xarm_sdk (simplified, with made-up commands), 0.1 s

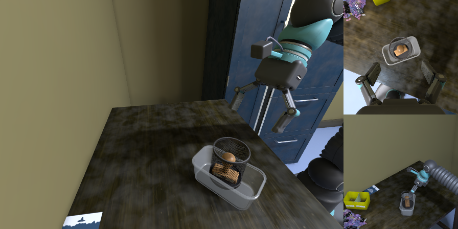R 510 73 195, 43 19 -88, 40 -92 0, 96. Camera 715 346 394, -9 -85 -52, -99 12 -3
arm.set_servo_cartesian([510.2, 73.0, 194.9, 179.9, -28.1, 23.6])
arm.set_gripper_position(847)

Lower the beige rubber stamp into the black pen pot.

finish()
